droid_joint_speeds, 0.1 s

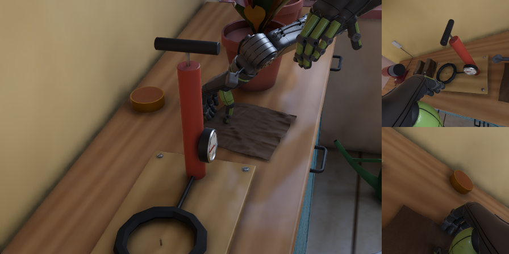R joints 28 43 -34 94 14 -87 76, 516 -384 15, 0 0 -100, 63 -77 0, 29, tips 15 25 124, 21 69 125, 4 69 125, -13 70 121, -27 72 109. L joints 110 4 -89 104 73 -94 98, 418 -85 305, 0 0 -100, -100 0 0, 96, tips 15 12 123, 21 -106 124, 4 -106 125, -13 -107 122, -28 -104 102. Torso joints 458. Camera 910 589 700, -26 -79 -56, -93 35 -6

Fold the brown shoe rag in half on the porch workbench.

[0.00, 0.00, 0.00, 0.00, 0.00, 0.00, 0.00, 0.75, -0.001, 0.058, -0.001, -0.001, -0.040, -0.002, 0.000, -0.044, -0.002, 0.000, -0.050, 0.000, 0.000, -0.052, 0.000, 0.00, 0.00, 0.00, 0.00, 0.00, 0.00, 0.00, 0.00, 0.000, 0.000, 0.000, 0.000, 0.000, 0.000, 0.000, 0.000, 0.000, 0.000, 0.000, 0.000, 0.000, 0.000, 0.000, 0.000]
